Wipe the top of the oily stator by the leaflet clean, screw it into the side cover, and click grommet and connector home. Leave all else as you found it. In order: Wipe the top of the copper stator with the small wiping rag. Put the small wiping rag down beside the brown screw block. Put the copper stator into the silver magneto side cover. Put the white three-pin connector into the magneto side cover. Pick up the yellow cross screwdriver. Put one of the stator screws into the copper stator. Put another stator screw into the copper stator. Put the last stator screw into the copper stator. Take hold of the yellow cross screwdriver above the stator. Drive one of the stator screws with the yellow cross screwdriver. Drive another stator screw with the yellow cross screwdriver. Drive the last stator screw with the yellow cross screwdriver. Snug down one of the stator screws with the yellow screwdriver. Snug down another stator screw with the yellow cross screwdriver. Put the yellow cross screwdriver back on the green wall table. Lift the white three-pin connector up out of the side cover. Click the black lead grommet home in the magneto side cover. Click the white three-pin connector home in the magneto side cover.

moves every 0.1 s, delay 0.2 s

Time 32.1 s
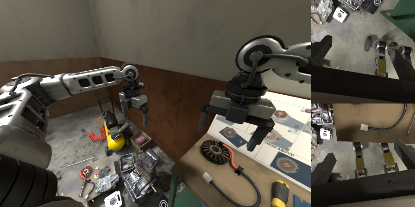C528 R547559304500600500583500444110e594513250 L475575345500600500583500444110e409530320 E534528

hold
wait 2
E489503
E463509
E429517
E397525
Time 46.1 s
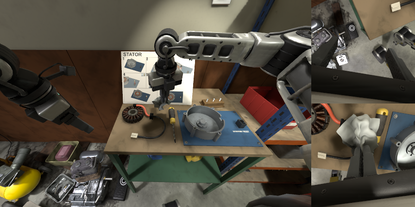C540 R505570337502599511593494536003e576518313 L439568305517596522578500438090e376523246 E486540

R452505509494489501500
R463504507495491501500
R476503505498495501500
R489501503500498501500
R497500501500499501500
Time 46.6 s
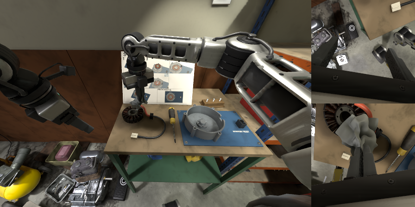C540 R481573341501600500585500553003e551521318 L439568305517596522578500438090e376523246 E486540

hold
hold
hold
hold
hold
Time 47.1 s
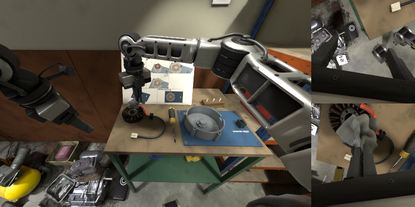C540 R479573342500600500584500554003e548521318 L439568305517596522578500438090e376523246 E486540

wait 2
R496509509
R491520518
R488531522
R489537521
R493538513
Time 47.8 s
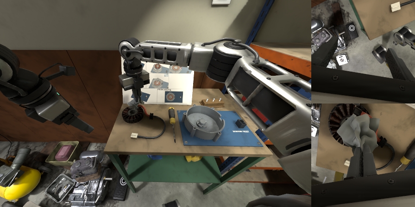C540 R477578347500600500584500554003e545524318 L439568305517596522578500438090e376523246 E486540

R497534505
R500525501
R500518501
R500509500
R500503500
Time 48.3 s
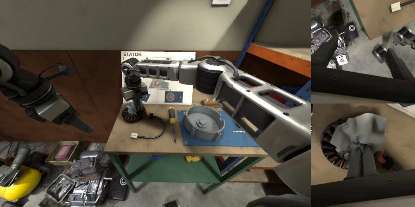C540 R475595351500600500584500554003e538533318 L439568305517596522578500438090e376523246 E486540

hold
hold
hold
R503502490
R504502481
R500502477
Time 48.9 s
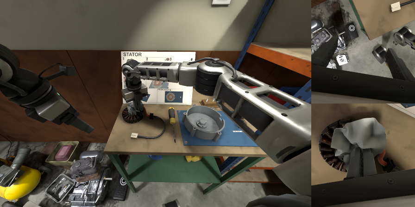C540 R474596351500600500584500554003e538534318 L439568305517596522578500438090e376523246 E486540

R493502478
R486502481
R481501485
R478501493
R476502500
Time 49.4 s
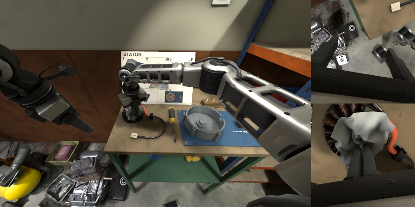C540 R472597342500600500584500554004e540534319 L439568305517596522578500438090e376523246 E486540

R478502507
R481502513
R488502519
R495502522
R503502523
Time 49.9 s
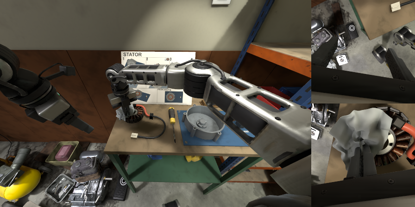C540 R461596343500600500584500554003e528535316 L439568305517596522578500438090e376523246 E486540

R507502519
R502502505
R495501489
R495501479
R501502477
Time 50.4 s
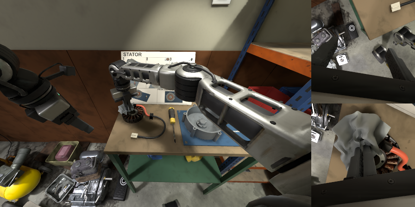C540 R461597352500600500584501554003e522536313 L439568305517596522578500438090e375523246 E486540

R509502479
R515501481
R521501487e526494508
R524502494
R524502502
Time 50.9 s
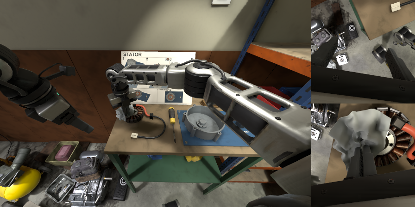C540 R463596341499600500584500554003e531534317 L439568305517596522578500438090e376523246 E486540

R522501509
R517501515
R512501520
R505501522
R499501522
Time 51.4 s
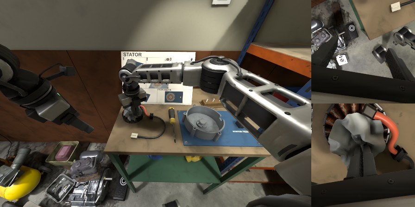C540 R474597343499600500584501554003e542533319 L439568305517596522578500438090e375523246 E486540

R497501514
hold
hold
hold
R508502490
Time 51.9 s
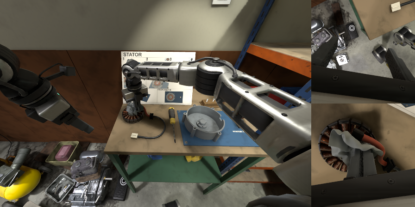C540 R475597351500600500584500554003e538534318 L439568305517596522578500438090e376523246 E486540

R514503479
R507502473
R494502471
R481503474
R474503480
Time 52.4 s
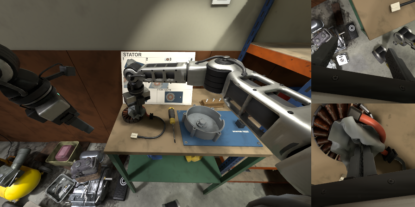C540 R477597343499600500584500554003e545533319 L439568305517596522578500438090e375523246 E486540

R469502490
R468502500
R470503511
R475502520
R483502527
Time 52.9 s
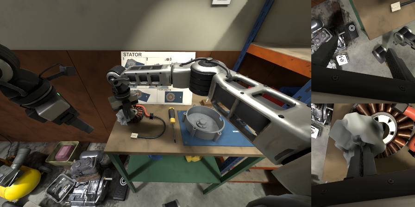C540 R463597338500600500584500554003e533534317 L439568305517596522578500438090e376523246 E486540

R492502531
R504502531
R511502526
R512502505
R508502482
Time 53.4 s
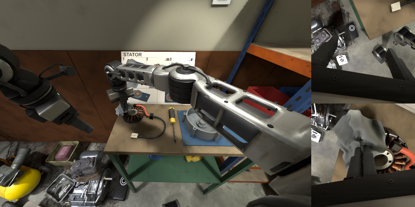C540 R459597352500600500584500554003e518536311 L439568305517596522578500438090e376523246 E486540

R506502474
R504502477
R507502482
R511502485
R515502488
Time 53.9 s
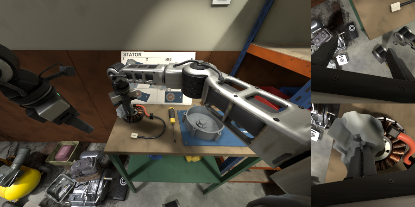C540 R462597345500600501584500554004e528535315 L439568305517596522578500438090e376523246 E486540

R518502494
R518502501
R517502507
R514502513
R511502516
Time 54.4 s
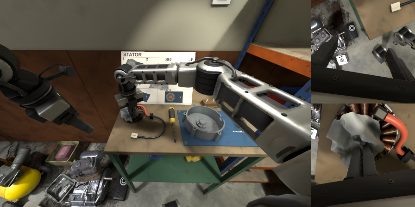C540 R470597342499600500584500554003e538534318 L439568305517596522578500438090e376523246 E486540

R507502519
R504502520
R502502514
hold
hold
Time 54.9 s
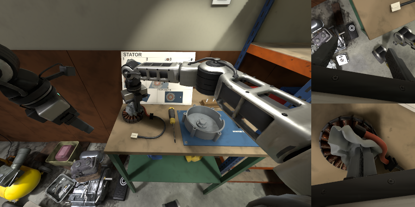C540 R474597351500600500584501554003e539534318 L439568305517596522578500438090e376523246 E486540

hold
R506503491
R509503481
R504503474
R494503473
R483503477
